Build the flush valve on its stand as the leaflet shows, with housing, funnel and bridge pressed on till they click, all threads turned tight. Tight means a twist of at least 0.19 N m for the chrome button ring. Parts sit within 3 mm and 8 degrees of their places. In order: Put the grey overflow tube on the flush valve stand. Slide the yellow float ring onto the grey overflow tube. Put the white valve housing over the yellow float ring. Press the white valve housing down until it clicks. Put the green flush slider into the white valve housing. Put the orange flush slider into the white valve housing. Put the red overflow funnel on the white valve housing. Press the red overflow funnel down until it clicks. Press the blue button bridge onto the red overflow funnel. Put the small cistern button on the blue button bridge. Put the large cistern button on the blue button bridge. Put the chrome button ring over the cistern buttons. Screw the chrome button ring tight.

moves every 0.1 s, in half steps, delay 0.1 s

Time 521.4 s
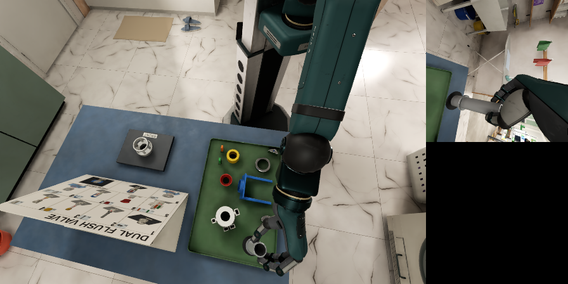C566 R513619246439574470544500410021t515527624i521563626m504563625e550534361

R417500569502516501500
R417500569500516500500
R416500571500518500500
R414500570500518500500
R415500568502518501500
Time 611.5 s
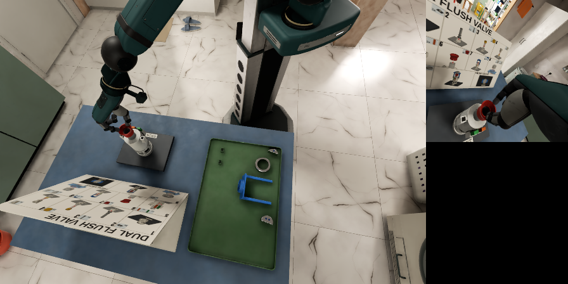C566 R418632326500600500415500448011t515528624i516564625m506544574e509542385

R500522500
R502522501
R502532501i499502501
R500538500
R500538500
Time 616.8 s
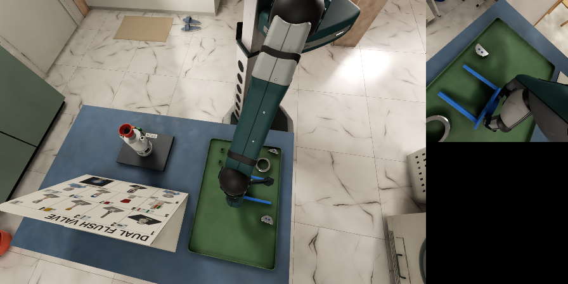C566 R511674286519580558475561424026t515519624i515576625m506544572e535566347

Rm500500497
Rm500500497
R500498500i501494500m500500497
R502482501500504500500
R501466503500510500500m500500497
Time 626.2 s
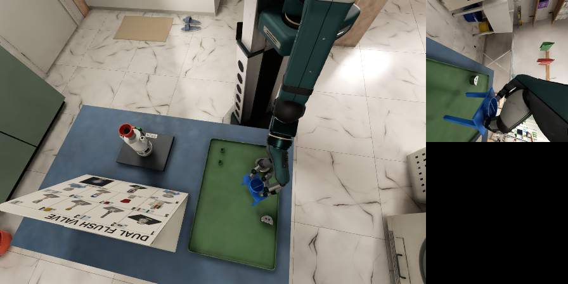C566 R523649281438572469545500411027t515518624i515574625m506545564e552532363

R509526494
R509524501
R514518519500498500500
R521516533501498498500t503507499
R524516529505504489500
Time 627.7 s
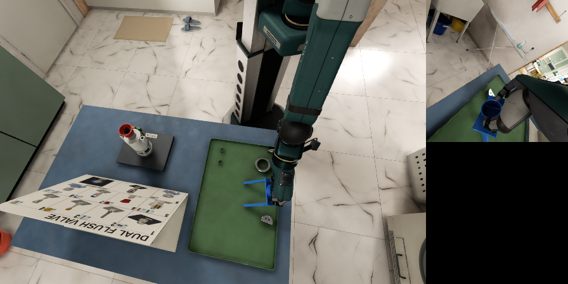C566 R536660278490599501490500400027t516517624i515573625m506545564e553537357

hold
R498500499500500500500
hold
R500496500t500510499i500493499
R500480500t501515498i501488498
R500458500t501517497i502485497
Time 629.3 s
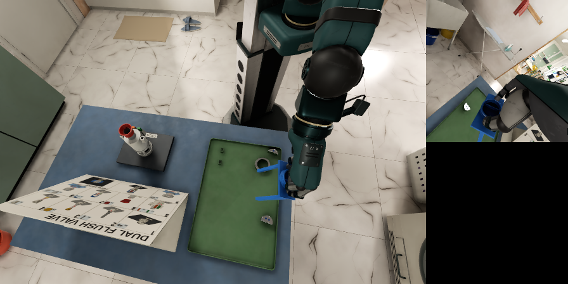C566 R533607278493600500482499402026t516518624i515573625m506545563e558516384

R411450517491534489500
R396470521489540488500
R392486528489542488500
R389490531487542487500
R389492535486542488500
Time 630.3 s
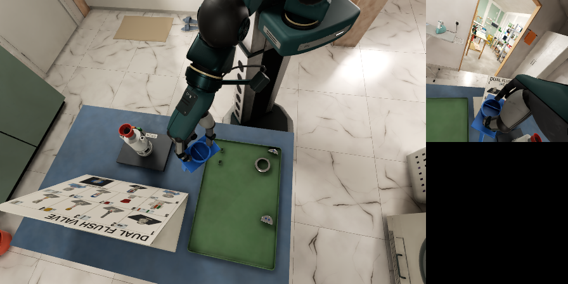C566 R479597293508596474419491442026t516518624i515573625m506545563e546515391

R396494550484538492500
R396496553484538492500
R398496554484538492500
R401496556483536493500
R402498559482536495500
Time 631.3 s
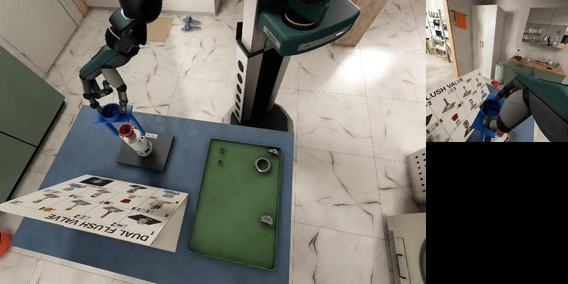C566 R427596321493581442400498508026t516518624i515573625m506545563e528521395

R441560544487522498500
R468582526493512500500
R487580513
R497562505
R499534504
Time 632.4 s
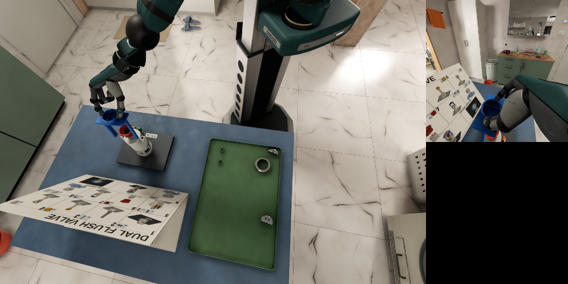C566 R418615327487577437402500519026t515518624i515573625m506545563e518528393

R504512512497504498500t500507499i500492499
R503512514497504501500
R504512515497504501500i501492499m500500501
R504512515498504499500
R502506508498502499500
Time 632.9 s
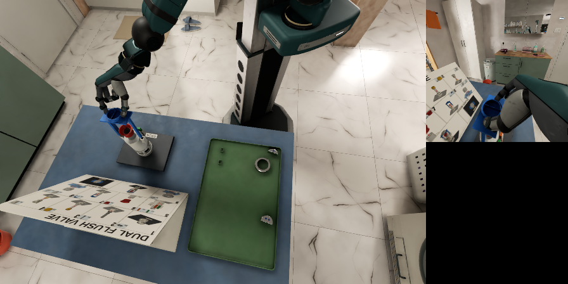C566 R419618331485575436403501523026t515518624i515574626m506545563e518528394

hold
hold
R502500501
hold
hold
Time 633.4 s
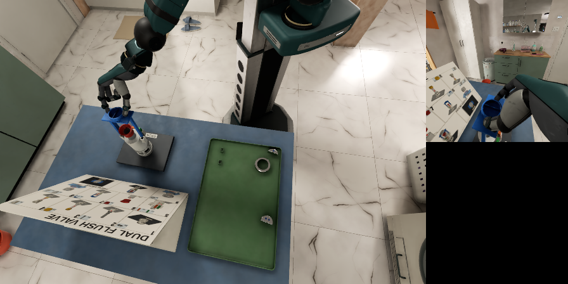C566 R419619332485575436403501524026t515518624i515574626m506545563e518528394

hold
R500504500497502501500
R500510500494504501500
R500514500
R500512500
R500508500
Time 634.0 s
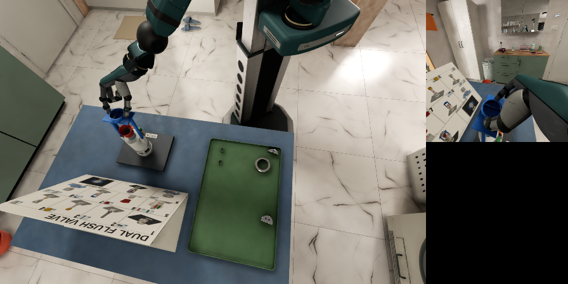C566 R419621332484573434403502525026t515518624i515574626m506545563e517529394

hold
hold
hold
R501506498500500500500
R500512493
R498512489500498500500
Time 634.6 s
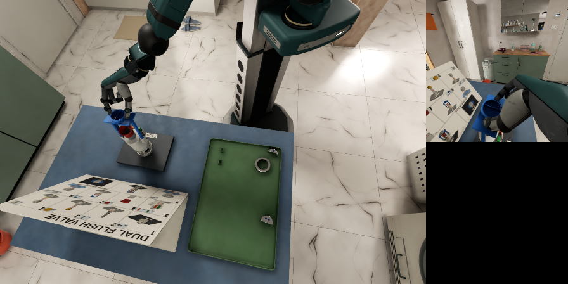C566 R419622331484573434403502525027t515518624i515574626m506545563e517530393

R497514483t501510499i500490498
R496514481501498498500t501512499i501489498
R498514482501498498500t501513498i501488498
R501512488t501512498i501489498m500500499
R501516496t500508499i500493499
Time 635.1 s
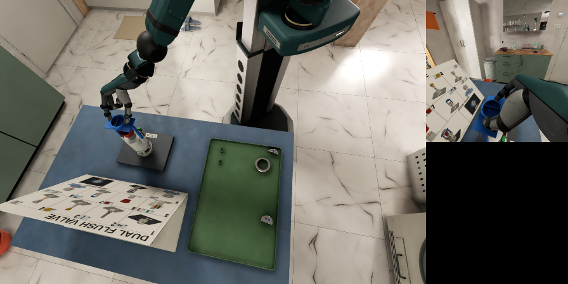C566 R419625327485574434403502523026t516518625i515573625m506545563e515533391

R501520498
R503524499i501492499
R503532499t500511498i501490498
R501538498t500513498i501489498
R501538498t498515498i500487498
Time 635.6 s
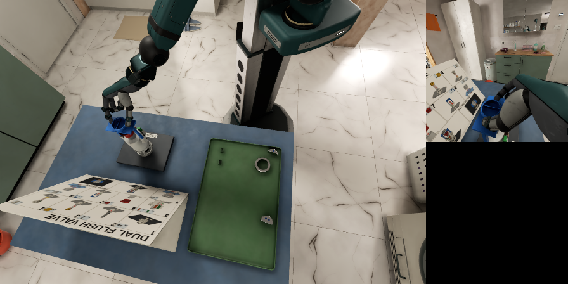C566 R419627328484572433403500523027t518517625i517572625m506545562e513534390

Rt498516497i500486497
Rt497518497i499484497
hold
R501534496
R501526496
R501518496
R502508497
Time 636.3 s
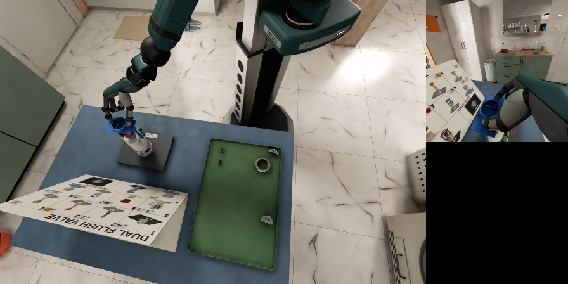C566 R418627328484572433403500523027t518517625i517572625m506545562e514534391

R502502497t499514498i500489498
R502500497t501504499i501496499
Rt502498500i501501500
Rt502496500i501503500
Rt501495500i500505500
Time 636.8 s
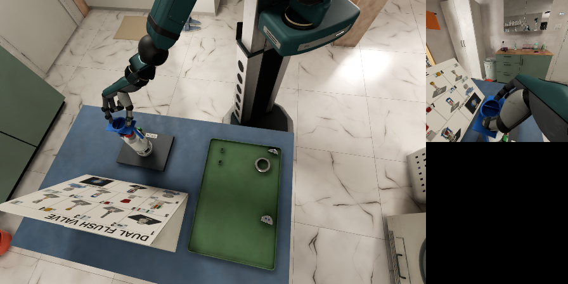C566 R419626327485573434403502523029t517515624i517573625m506545562e514533391

Rt499494500i499509500m500499505
Rt498497500i499510500m500499506
Ri498509500m500501507
R500498500t498501500m500500506
R500484500m500500505
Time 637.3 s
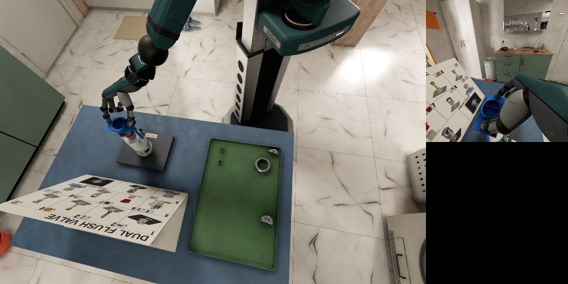C566 R419626327485573434403502523039t516510625i516584626m506544569e514533391

R502470501500500500500m500499504
R510468500502498501500i500497500
R521480497504496501500t500506500i500495500
R547488495507490500500t500511500i500488500
R574494495512486501500i500488500
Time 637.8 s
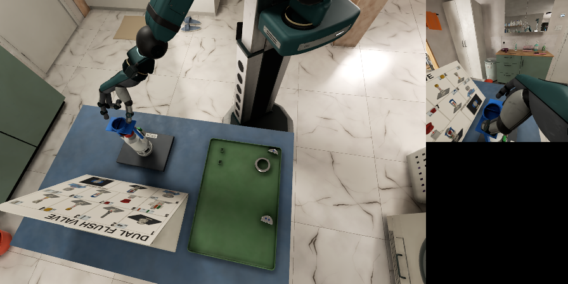C566 R422620327487575435402501521034t515514625i515582625m506543574e519528392

R593494495515480503500t500510500i500488500
R603496495516478501500t500500499i501497500
R605498492516476501500t500506499i501492499m500500499
R606500490518474502500t500503500i500496500m500500501
R609500489517472504500t500503500
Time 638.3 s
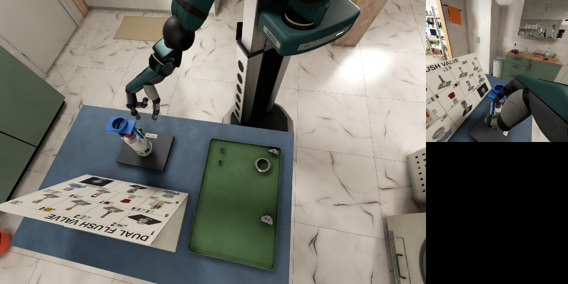C566 R448620327497583444400497502017t515524624i516569625m506543574e533518396

R609498489515472503500t500499500i500499500m500500501
R609498489516472501500t500506499i501492498m500500498
R610498488516470501500t500499500i500499500m500500499
R610500488517468504500t500503499i500496499
R610500488515466506500t500499501i499504501m500500501
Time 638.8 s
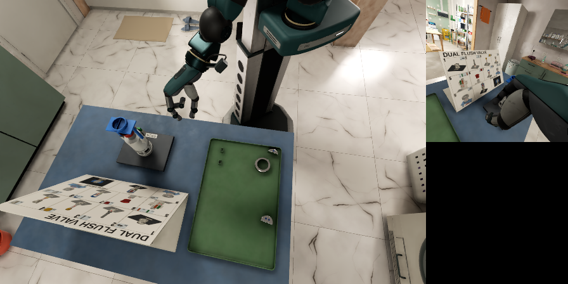C566 R477619325506590457403495475011t515527624i516564625m506543573e547512401

R610498488514466505500
R612498489515466503500t500499501
R612500489514464505500
R613500487514462505500
R613498487514460505500
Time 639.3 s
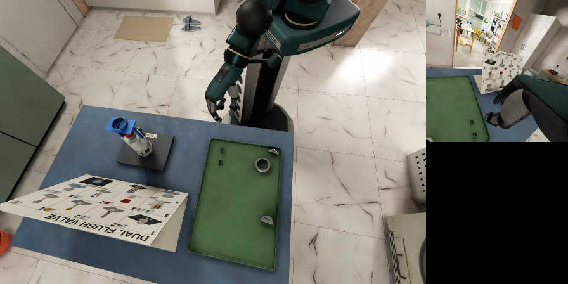C566 R506620324512596473417495445013t515527625i515566625m507543574e559508407

R613498487513458506500
R616500487512458508500
R614506488513456506500
R607526488511460505500
R594552489508464506500
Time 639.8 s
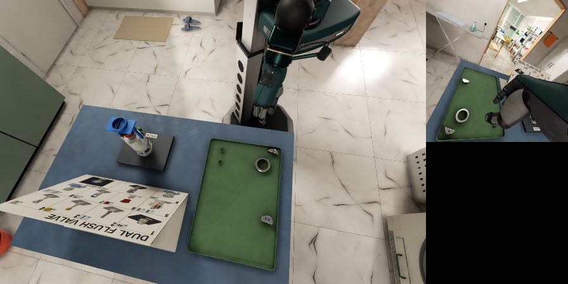C566 R534621323512599490444498417013t515527625i515567625m507543574e565507411

R564578491505476503500
R536598493502488501500
R518606495
R508606498
R504606501
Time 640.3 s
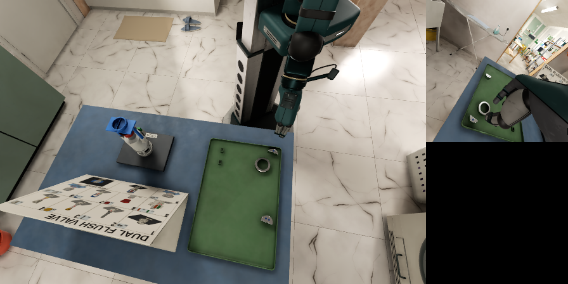C566 R545644322511599495457500410013t515527625i515567625m507543574e558515386

R503602499500500500500
R501584498
R500562500
R499534502
hold
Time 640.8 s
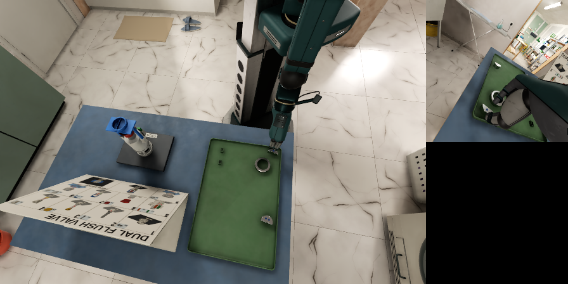C566 R545667322511599495457500410013t515527625i515567625m507543574e553528366

hold
hold
R497510493
R493522486
R491526484
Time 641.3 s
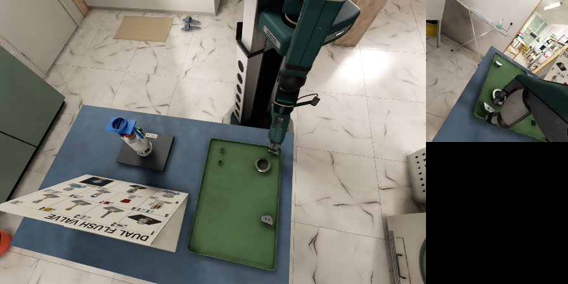C566 R545668321511599495457500410013t515527625i515567625m507543574e552530364

R492528487
R495528494
R498526496
R500516500
hold
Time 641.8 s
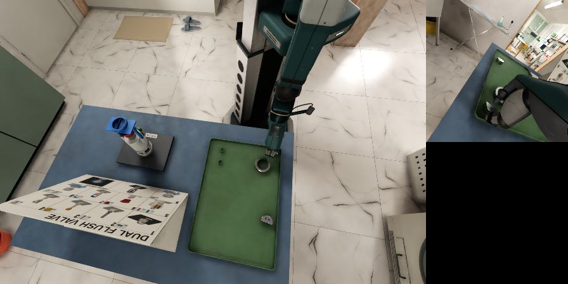C566 R544676319511599495457500410013t515527625i515567625m507543574e550536359

hold
Rt500506500i500495500
hold
Ri501494500
Rt500505500i501494500
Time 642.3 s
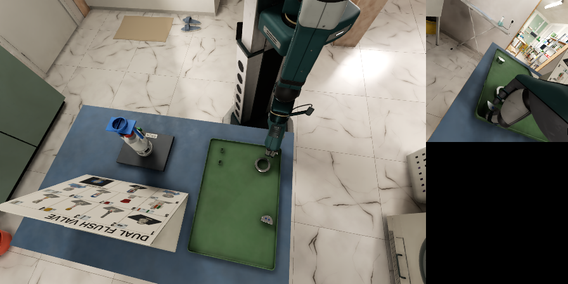C566 R544676319511599495457500410006t515532625i515563626m507543574e550536359

Rt500504500i501494500
Rt499500500i500496500
Rt500503499i500497499m500500499
Rm500500498
Rt501507499i501496499m500500497
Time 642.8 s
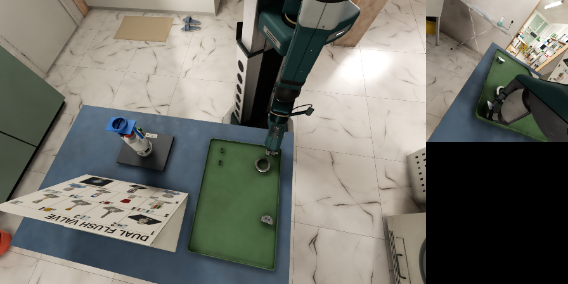C566 R544676319511599495457500410003t515533625i516559626m507543574e550536359

Ri501495499m500500497
hold
hold
hold
R491482499500502500500
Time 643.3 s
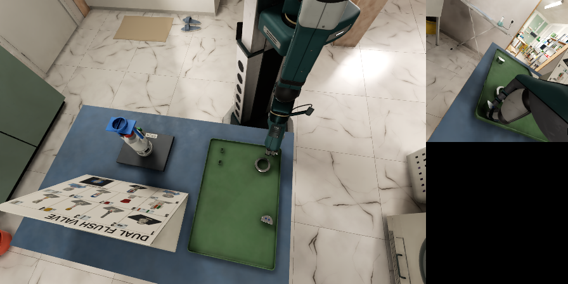C566 R544676319511599495457500410002t515534625i516559626m507544571e550536359

R479466498500506500500
R455464496500512500500
R434470494500516500500
R434482494500514500500
R443496495502512501500
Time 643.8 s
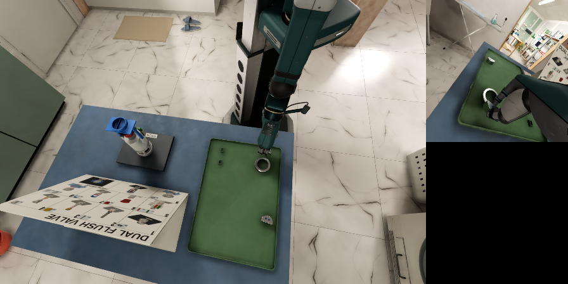C566 R533668317510599494449500414002t515534625i516559626m507543571e546531366

R440508496502512501500
R431518494499514502500
R440530496499512502500
R458534498
R478526500502500504500
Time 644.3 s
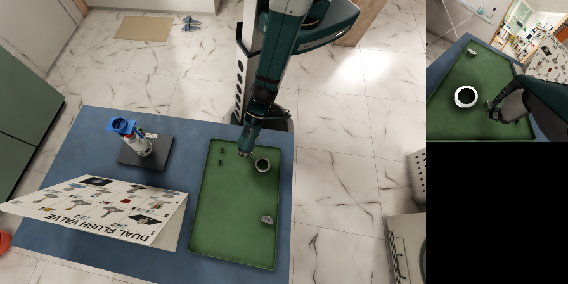C566 R518673316509599493440500420002t515534625i516559626m507543571e537537364

R491516499504494505500
R498510499508480513500
R503504499511466522500
R506502499512456528500
R507504497515450532500
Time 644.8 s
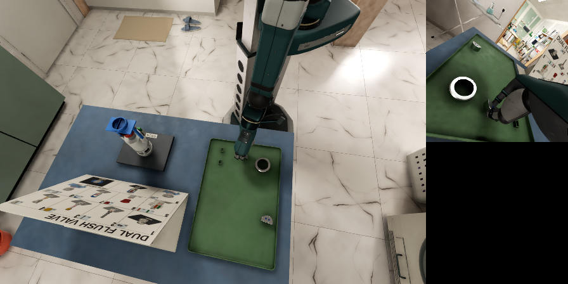C566 R516676316498600500455499410002t517534625i516559626m507543571e537538362

R508504498512448535500t498505498m500500499
R510504500508450537500
R509504501505452539500
R511504502501452542500
R511506505497454544500
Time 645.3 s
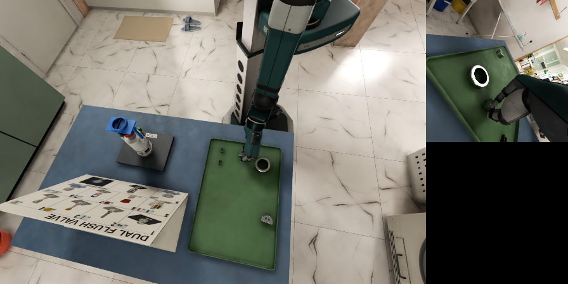C566 R516676316463593499500499400002t515534625i516559626m507544570e539540359

R509506504494460544500
R507506505494468537500
R505506503495478528500t500504499i500496499
R503504502496488517500t500501500i500499500
Rt500499500i500501500
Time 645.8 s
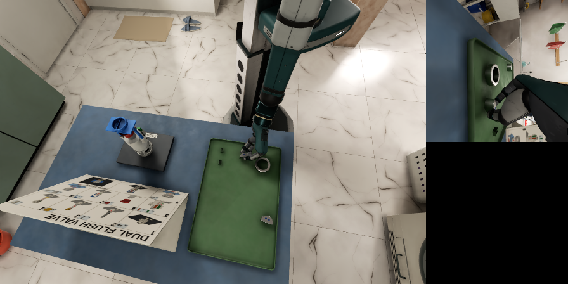C566 R517677316438576481530500405002t515534625i516559626m507544570e539546355

Rt500497500i500503500
Rt501495500i500505500
Rt501491500i500509499m500500502
Rt500495500i499506499
Rm500500502
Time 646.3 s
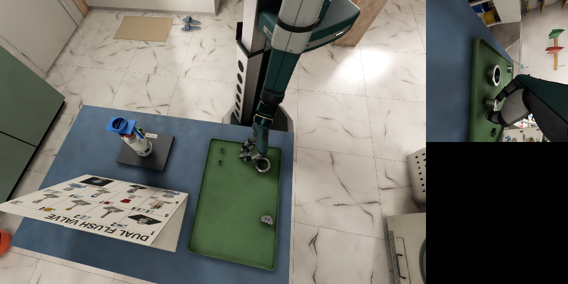C566 R517677316437575480530500405013t515527625i516566626m507543571e539547354

Rm500500502
Rt500501500m500500502
R500496500t500495500i500505500
R501482503502498501500t500485500i500514500m499500501
R499468504508496503500
R500468510520488506500i500509500
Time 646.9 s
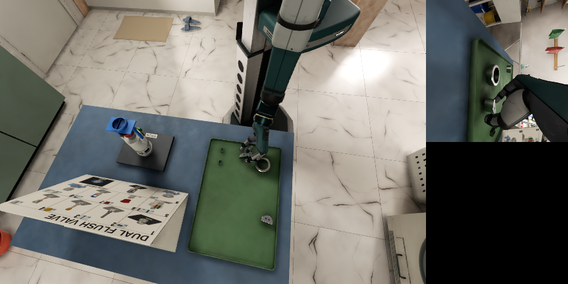C566 R517675316437575480531502405027t515518625i515576626m506543574e541542357

R502478516530482509500m500500501
R502486516530480509500
R501490513524484507500
R500494507514490505500
hold
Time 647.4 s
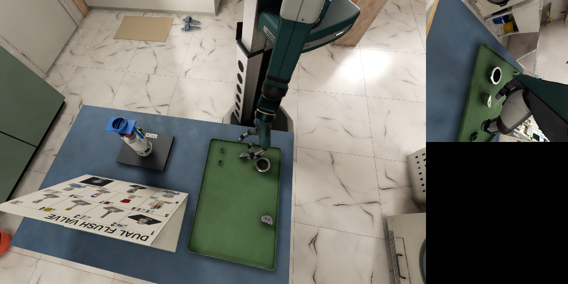C566 R518670320434574488544525414036t515511625i515582626m506543574e543534363

hold
R499516497
R501528496
R499532497
R501528503
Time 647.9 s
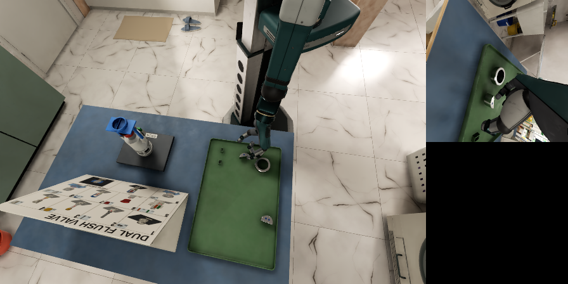C566 R518673319433574488544526414037t515511625i515582626m506543575e542538360

R501516513500502500500
R502504518
R500500522500502500500
R497500522500504500500
R493500522500504500500
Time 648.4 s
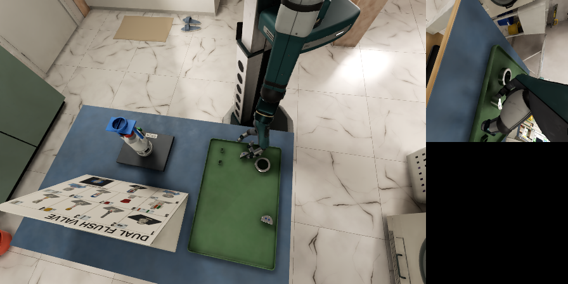C566 R518676324433574489543526414037t515511625i515582626m506543575e541540359

R491500520500504500500
R487500515500506500500
R484500513500506500500
R478500511500506500500
R477500509500506500500
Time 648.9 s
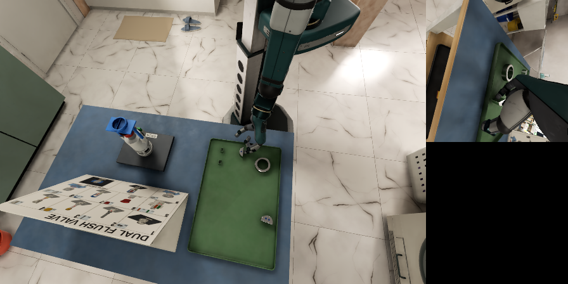C566 R514676328433574492539526412037t515511625i515582626m506543575e538540361

R486500507
R498498506
R503482502
R502466501499502497500t500507500i500494500
R499468497495514489500t500513500i500488500
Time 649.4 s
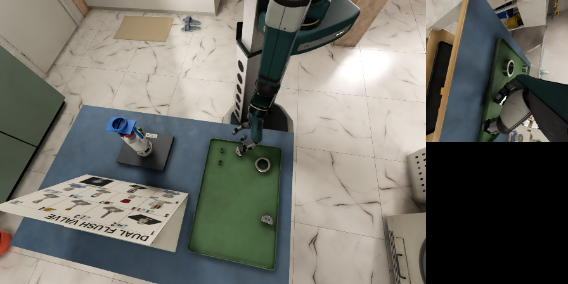C566 R512674329433574493537526411036t515511625i515582626m506543575e538536364

R497478493489526480500i500488500
R497488491484536474500t500504500i500498500
R497492491481542470500t500503499i500496499m500500498
R497494491480544469500t500504500i500496500m500501500
R496494492478544468500t500503499i500495499m500500499
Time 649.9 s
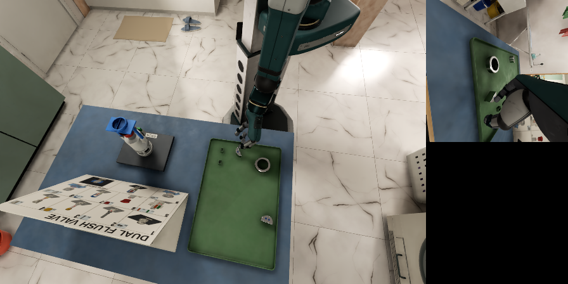C566 R513670328450587501512508401019t515523624i515571625m506543574e538533367

R497494493478544468500m500500498
R497496493478544468500t500502500i500498500m500500501
R497496493478544468500t500502500i500498500m500500499
R496496495478544468500m500500499
R496496495478544468500m500500501
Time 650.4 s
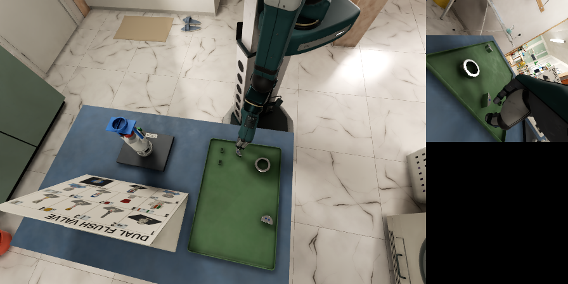C566 R513669326478597497470490405013t515527624i515566625m506543573e537533368

R497498498478544468500t500499500i500501500
R497498498478542468500
R498498496478542468500
R499498497476542467500
R498500499476542467500
